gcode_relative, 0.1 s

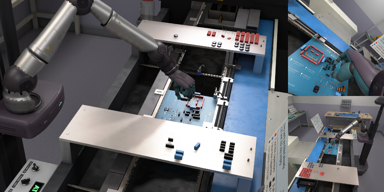R 603 322 226, 3 0 -100, 100 1 3, 15, tips 15 25 124, 15 66 126, 7 45 67, -10 41 59, -21 41 53. Base. Camera 826 -1076 1196, -22 79 -57, 96 28 1

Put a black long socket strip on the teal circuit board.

G91 G1 X-0.4 Y4.5 Z-11.4 A0.0 B0.0 C0.0 S0.0
